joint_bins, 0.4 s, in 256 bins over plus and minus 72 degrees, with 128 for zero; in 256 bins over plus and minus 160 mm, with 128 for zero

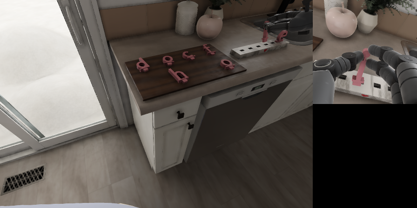R joints 127 44 -140 95 5 8 -173, 1022 -184 143, 66 66 -37, 75 -62 23, 5, tips 0 -14 176, 15 15 178, -15 13 177. Torso joints 497. Base. Head 22 47. Camera 129 24 402, 63 26 -73, 37 -93 -1

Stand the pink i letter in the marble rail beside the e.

109 129 127 108 169 127 130 0 128 128 128 128 128 128 128 128 128 129 128 128 128 128 128
